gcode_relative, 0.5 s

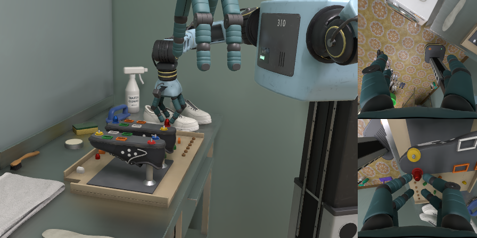R 330 -267 1081, -10 -14 -99, 81 -59 0, 19, tips 18 -17 130, 19 18 131, -19 15 130, -19 -15 130. L 430 388 1362, 0 0 -100, 0 -100 0, 112, tips 19 66 131, 19 -66 131, -19 -66 131, -19 66 131. Base. Camera 574 853 1413, -23 -93 -28, -97 23 3

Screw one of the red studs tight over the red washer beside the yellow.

T1 G91 G1 X16.8 Y0.9 Z-0.1 A0.4 B0.1 C58.9 S19.5
T1 M100 (thumb) 0.1 -0.8 0.9
T1 M100 (middle) 0.0 1.3 0.5
T1 M100 (ring) 0.0 -1.3 0.5
